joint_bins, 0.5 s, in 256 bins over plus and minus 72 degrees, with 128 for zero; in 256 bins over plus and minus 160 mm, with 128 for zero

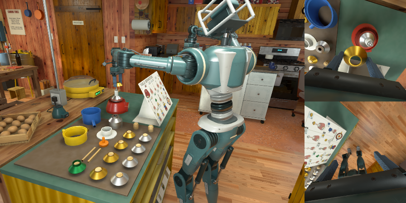R joints 120 37 -93 106 -63 98 -111, 395 -131 376, 0 0 -100, 0 -100 0, 110. L joints 98 54 -98 73 -85 90 58, 535 394 222, -1 0 -100, 64 -77 0, 69. Torso joints 482. Base. Camera -599 882 566, 77 -53 -36, -56 -83 3

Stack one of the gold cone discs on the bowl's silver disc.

128 128 128 128 128 128 128 255 121 108 129 95 129 124 115 137 128 128 128 128
